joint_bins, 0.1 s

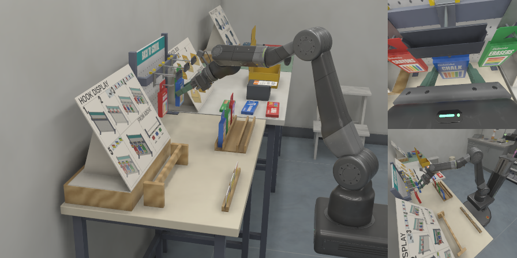R joints 23 33 63 36 36 136, 725 -260 972, 83 2 -55, 2 -100 0, 69. Torso joints 251. Base. Camera 243 1537 1508, 22 -91 -35, -97 -24 1

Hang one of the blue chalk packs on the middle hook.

127 131 124 125 128 131 146 128 128 128 128
